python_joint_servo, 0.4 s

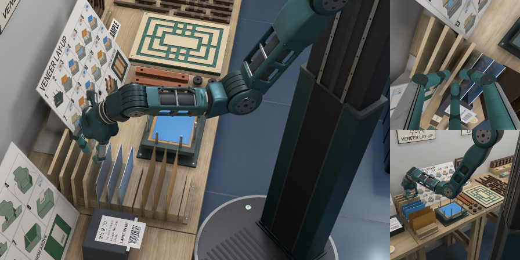R joints 24 21 81 -22 -57 -152, 532 -253 160, 11 -13 -99, -66 73 -17, 23, tips 0 -20 153, 17 10 153, -17 10 153. Torso joints 828. Base. Camera 1066 694 1487, -45 -48 -75, -78 62 7
arm.servo_j([0.424, 0.363, 1.415, -0.376, -0.992, -2.655])
arm.gripper.move(0.023)
arm.move_thumb(0.000, -0.020, 0.153)
arm.move_index(0.017, 0.010, 0.153)
arm.move_middle(-0.017, 0.010, 0.153)
torso.move(0.828)
base.move(0.000, 0.000, 0.000)

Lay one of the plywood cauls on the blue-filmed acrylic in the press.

arm.servo_j([0.427, 0.351, 1.357, -0.390, -0.917, -2.619])
arm.gripper.move(0.022)
arm.move_thumb(0.000, -0.019, 0.153)
arm.move_index(0.016, 0.010, 0.153)
arm.move_middle(-0.018, 0.010, 0.152)
